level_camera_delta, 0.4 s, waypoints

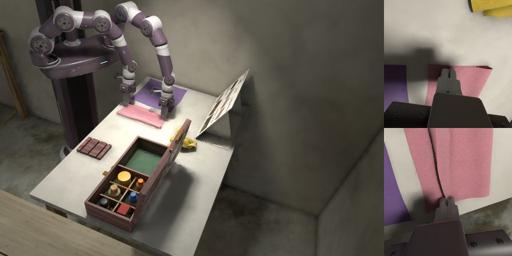R -273 1037 1364, -9 97 -24, -34 -26 -91, 2. L -50 1040 1274, -8 97 -23, -35 -25 -90, 2. Base. Camera 1060, 7 66 75, 99 -11 0

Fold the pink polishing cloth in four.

R502499505500500500538 L502499505500500500538 B500500500
